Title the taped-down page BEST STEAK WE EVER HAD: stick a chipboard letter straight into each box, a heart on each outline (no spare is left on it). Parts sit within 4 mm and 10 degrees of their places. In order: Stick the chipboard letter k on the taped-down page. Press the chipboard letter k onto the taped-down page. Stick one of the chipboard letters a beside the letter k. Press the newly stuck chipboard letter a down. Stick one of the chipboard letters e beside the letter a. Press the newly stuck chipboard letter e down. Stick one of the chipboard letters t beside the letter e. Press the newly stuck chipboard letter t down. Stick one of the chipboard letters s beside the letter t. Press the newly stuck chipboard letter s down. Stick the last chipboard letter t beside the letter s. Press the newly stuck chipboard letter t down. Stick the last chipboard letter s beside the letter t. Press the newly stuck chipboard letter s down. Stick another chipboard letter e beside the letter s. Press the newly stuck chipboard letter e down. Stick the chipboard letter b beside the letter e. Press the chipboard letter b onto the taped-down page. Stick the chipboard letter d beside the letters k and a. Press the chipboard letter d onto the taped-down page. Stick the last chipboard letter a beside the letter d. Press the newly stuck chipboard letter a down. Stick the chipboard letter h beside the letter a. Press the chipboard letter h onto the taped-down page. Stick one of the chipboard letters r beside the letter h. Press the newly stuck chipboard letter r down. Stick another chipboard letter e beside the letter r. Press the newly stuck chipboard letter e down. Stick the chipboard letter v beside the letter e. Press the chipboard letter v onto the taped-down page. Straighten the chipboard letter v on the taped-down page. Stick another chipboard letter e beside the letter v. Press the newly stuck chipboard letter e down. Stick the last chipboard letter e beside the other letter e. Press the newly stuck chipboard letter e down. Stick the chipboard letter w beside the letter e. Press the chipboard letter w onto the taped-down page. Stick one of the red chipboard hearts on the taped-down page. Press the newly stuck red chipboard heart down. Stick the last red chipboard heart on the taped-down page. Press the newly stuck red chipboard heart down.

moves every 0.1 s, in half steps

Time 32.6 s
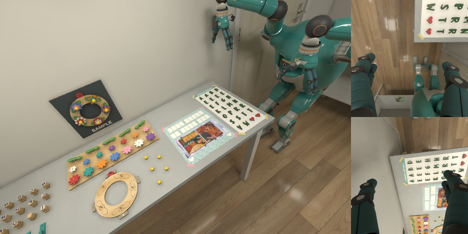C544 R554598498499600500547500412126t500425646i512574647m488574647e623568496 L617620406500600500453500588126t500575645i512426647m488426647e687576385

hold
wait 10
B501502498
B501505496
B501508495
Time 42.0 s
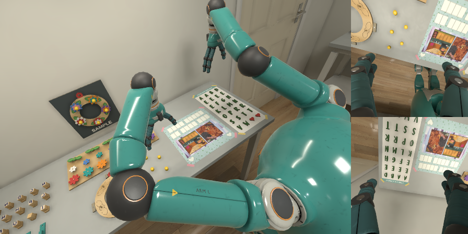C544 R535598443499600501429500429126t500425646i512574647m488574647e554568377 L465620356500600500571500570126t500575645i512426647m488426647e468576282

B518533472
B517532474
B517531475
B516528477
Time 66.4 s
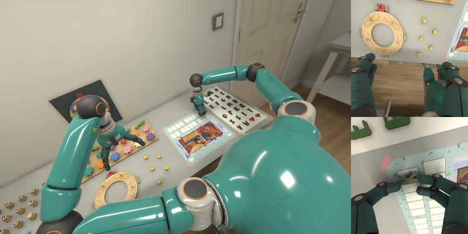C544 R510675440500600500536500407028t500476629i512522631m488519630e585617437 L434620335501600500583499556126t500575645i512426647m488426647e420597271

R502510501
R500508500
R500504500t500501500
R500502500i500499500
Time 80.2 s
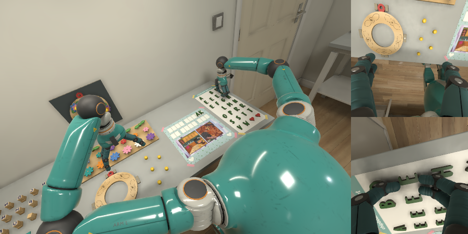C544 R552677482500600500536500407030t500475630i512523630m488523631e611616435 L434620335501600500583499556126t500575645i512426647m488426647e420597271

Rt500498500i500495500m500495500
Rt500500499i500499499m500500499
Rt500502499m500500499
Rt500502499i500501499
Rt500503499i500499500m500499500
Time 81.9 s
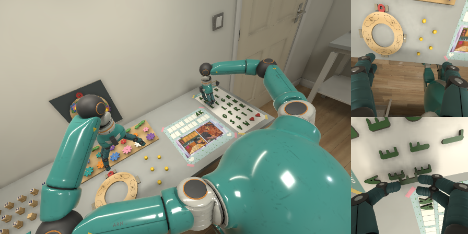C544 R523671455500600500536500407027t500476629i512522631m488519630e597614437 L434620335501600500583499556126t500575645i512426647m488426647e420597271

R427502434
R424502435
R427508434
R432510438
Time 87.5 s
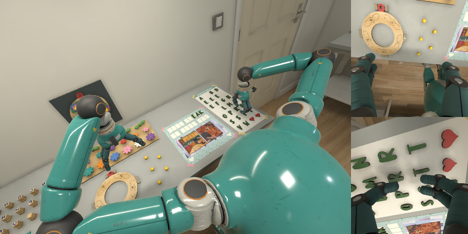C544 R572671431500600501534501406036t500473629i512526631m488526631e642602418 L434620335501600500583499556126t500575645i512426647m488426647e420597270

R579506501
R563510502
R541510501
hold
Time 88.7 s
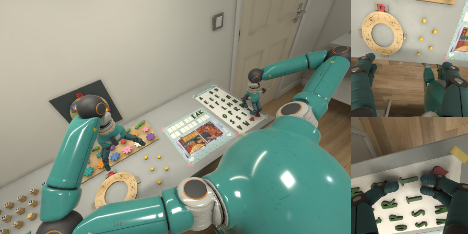C544 R584677432500600500535500406036t500473629i512526631m488526631e651596408 L434620335501600500583499556126t500575645i512426647m488426647e420597271

R500508500
hold
hold
Rt500505500i500496500m500496500
Rt500506500i500495500m500495500
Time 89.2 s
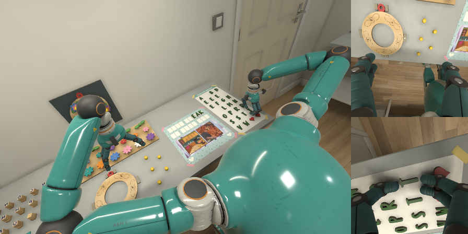C544 R584678432500600500535500406035t500474629i512526631m488526631e651596408 L434620335501600500583499556126t500575645i512426647m488426647e420597271

Ri500495500m500495500
Rt500498500i500495500m500495500
Rt500499499i500500499m500500499
Rt500501499i500499499m500500499
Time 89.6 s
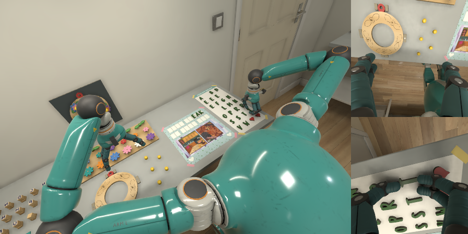C544 R584678432500600500535500406028t500476629i512521630m488521630e651596408 L434620335501600500583499556126t500575645i512426647m488426647e420597271

Rt500501499
Rt500502500i500498500m500498500
R498498499
R498494499
R494490499t500503499i500497499
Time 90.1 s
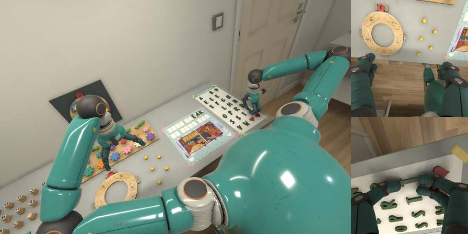C544 R584677432500600500535500406027t500476629i512522631m488519630e651596408 L434620335501600500583499556126t500575645i512426647m488426647e420597271

R478486501i500496499m500499500
R458484501
R435484499
R415486499m500499500e440532563
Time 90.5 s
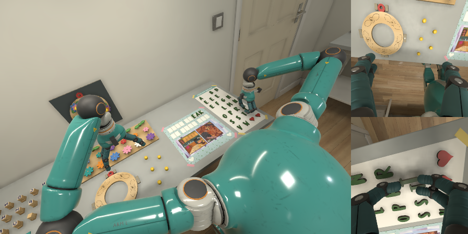C544 R575674432500600500535500406026t500477629i512522631m488518630e646600414 L434620335501600500583499556126t500575645i512426647m488426647e420597271

R400488498t500503499i500495498
R393490499502500501500
R391494498
R391496498
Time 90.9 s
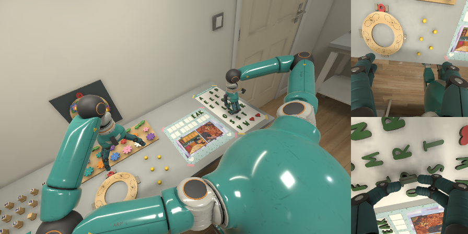C544 R553672431500600500535500406026t500477630i512522631m488518630e627608429 L434620335500600500583500556126t500575645i512426647m488426647e420597271

R391496498e392522543
R391496498
R393496499
R393498497
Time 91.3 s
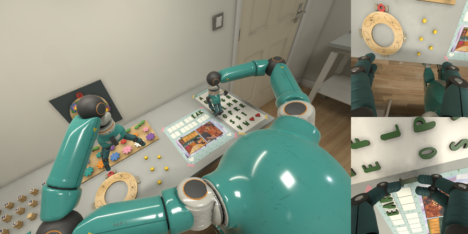C544 R529671431500600500535500406026t500477630i512522631m488518630e603613436 L434620335500600500583500556126t500575645i512426647m488426647e420597271

R393502497
R393508497
R397510499
R404512498
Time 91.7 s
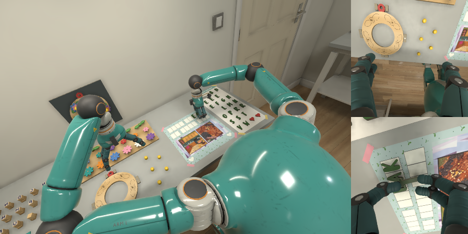C544 R506672430500600499535499406026t500477630i512522631m488518630e580616436 L434620335500600500583500556126t500575645i512426647m488426647e420597271

R424512498
R445512499
R471506500
R491502500
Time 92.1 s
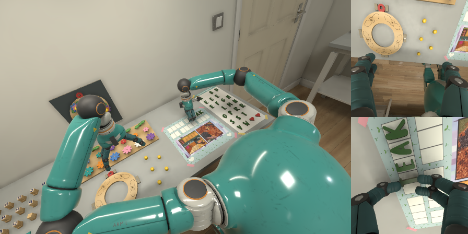C544 R493674430500600499535499406026t500477630i512522631m488518630e568618433 L434620335501600500583499556126t500575645i512426647m488426647e420597271

hold
hold
R500506500500502500500
R500514500
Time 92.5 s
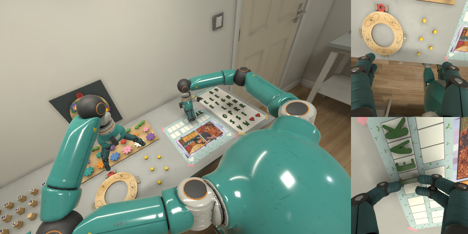C544 R493675430500600500534500406026t500477630i512522631m488518630e568618433 L434620335501600500583499556126t500575645i512426647m488426647e420597271

R500514500
R500512500
R500508500
Ri500496498
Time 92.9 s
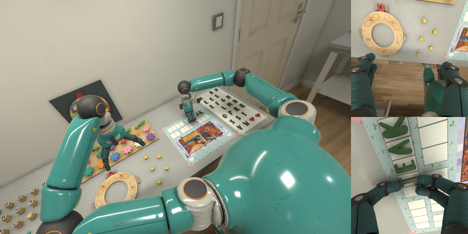C544 R493677430500600500534500406026t500477630i512522631m488518630e568620433 L434620335501600500583499556126t500575645i512426647m488426647e420597271

Rt500501500i500499500
Rt500499500i500501500m500501500
Rt500497500i500502500m500502500
Rt500496500i500504500m500504500
Rt500498500i500502500m500505501
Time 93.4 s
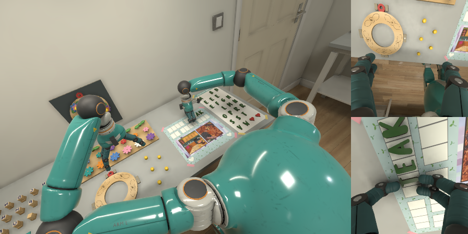C544 R493677430500600500534500406031t500474630i512524631m488520630e568620433 L434620335501600500583499556126t500575645i512426647m488426647e420597271

hold
Rt500501500
Ri500500499m500502500
R500496500
R501490498
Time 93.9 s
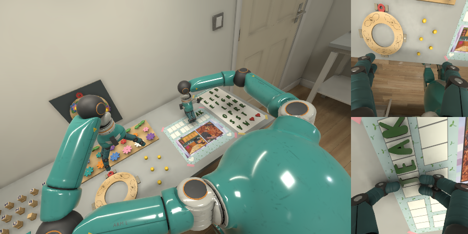C544 R493677430500600500534500406032t500475630i512524631m488524631e568619433 L434620335501600500583499556126t500575645i512426647m488426647e420597271

R507492490
R514496480
R514500480
R510504487e510494502
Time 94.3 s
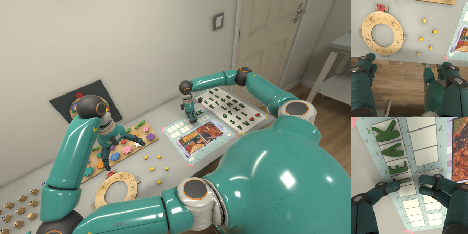C544 R495676427500600500534500406032t500475630i512524630m488524631e570619434 L434620335501600500583499556126t500575645i512426647m488426647e420597271

R504510495
R501514498
hold
R501508498
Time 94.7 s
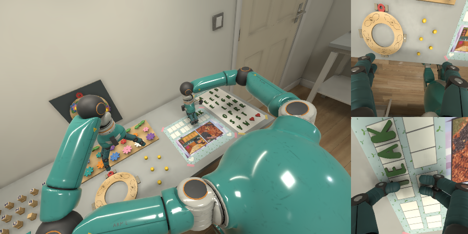C544 R496677426499600500534501406032t500475628i512524630m488524631e571618434 L434620335501600500583499556126t500575645i512426647m488426647e420597270

R501508498
hold
R501506498
R501496498t500499502
R503484499
R513478500
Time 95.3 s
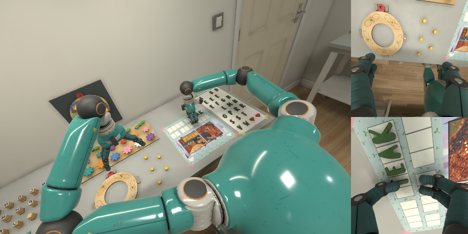C544 R496675426500600500534500406033t500474630i512524630m488524631e571618434 L434620335501600500583499556126t500575645i512426647m488426647e420597270

R528480497500502500500t500499500i500502500m500502500
R549484494t500499499
R570484492500502500500i500501500m500501500
R585488493500502500500
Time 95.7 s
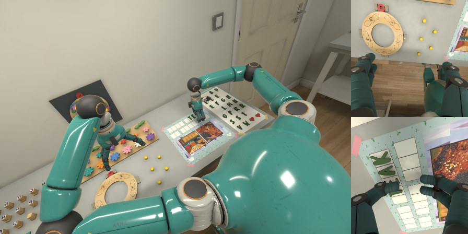C544 R508671425499600500533501406035t500473629i512526631m488526631e580615436 L434620335501600500583499556126t500575645i512426647m488426647e420597270

R594494492500504500500
R596498491
R597500489499504497500
R595500489
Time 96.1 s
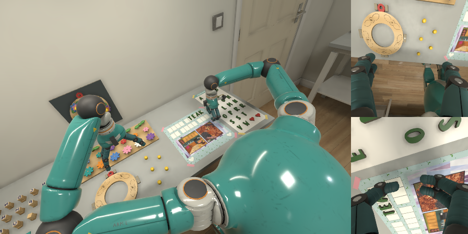C544 R529671423500600501530501405035t500473629i512526631m488526631e601613436 L434620335501600500583499556126t500575645i512426647m488426647e420597270

R597500489498502499500
R596500491498504499500
R595500490
R590502491498502499500
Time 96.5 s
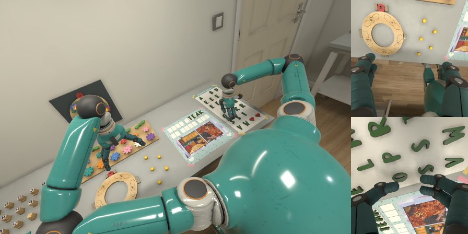C544 R550671421500600500528500404035t500473629i512526631m488526631e622609431 L434620335501600500583499556126t500575645i512426647m488426647e420597270

R583506492500502500500
R567508493500504500500
R549510494
R525506498
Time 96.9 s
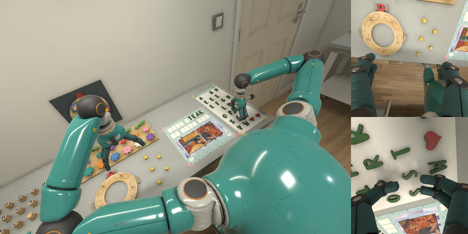C544 R563673420499600500526500404035t500473629i512526631m488526631e637604422 L434620335501600500583499556126t500575645i512426647m488426647e420597270

hold
R500500500
hold
R500502500
R500510500
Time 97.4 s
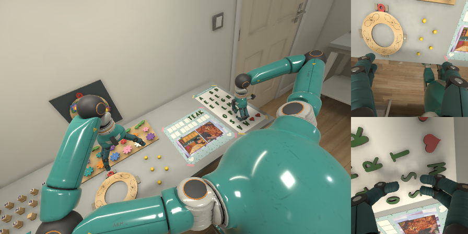C544 R564673420500600500526500404035t500473629i512526631m488526631e638604422 L434620335501600500583499556126t500575645i512426647m488426647e420597270

R500518500
R500520500
R500516500
R500510500
